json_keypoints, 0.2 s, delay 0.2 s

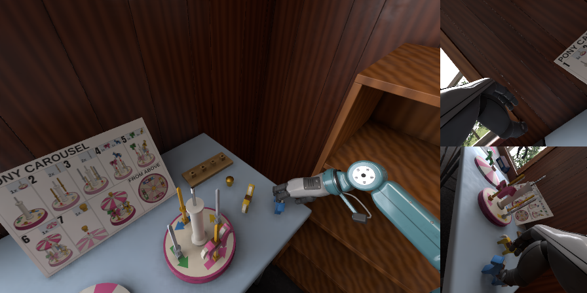R 389 -357 110, 31 -1 -95, 47 87 14, 42, tips 15 18 124, 21 75 126, 4 75 125. L 388 485 256, 57 31 -76, -67 -36 -65, 38, tips 15 -20 125, 21 -74 126, 4 -74 126. Base. Head -22 41. Camera 137 -31 639, 70 -28 -66, -37 -93 0
{"right": {"points": [352.4, -354.9, 224.6, 374.6, -383.4, 106.1, 403.8, -329.6, 114.7], "thumb": [15.0, 18.2, 124.1], "index": [21.2, 74.8, 125.6], "middle": [4.2, 75.1, 125.1]}, "left": {"points": [320.3, 447.2, 347.8, 368.8, 474.0, 237.5, 407.9, 495.1, 275.0], "thumb": [14.8, -20.4, 124.7], "index": [21.1, -73.7, 125.9], "middle": [4.2, -73.5, 125.5]}, "base": [0.0, 0.0, 0.000], "head": [-0.382, 0.722]}

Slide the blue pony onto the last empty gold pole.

{"right": {"points": [353.2, -354.3, 213.1, 378.9, -383.4, 95.3, 406.8, -328.4, 104.3], "thumb": [14.8, 17.7, 124.3], "index": [21.2, 75.1, 125.7], "middle": [4.1, 75.0, 124.8]}, "left": {"points": [320.4, 447.1, 348.0, 368.8, 473.9, 237.6, 407.9, 494.9, 275.2], "thumb": [14.7, -20.6, 124.7], "index": [21.1, -73.8, 125.9], "middle": [4.2, -73.6, 125.5]}, "base": [0.1, 0.1, 0.000]}
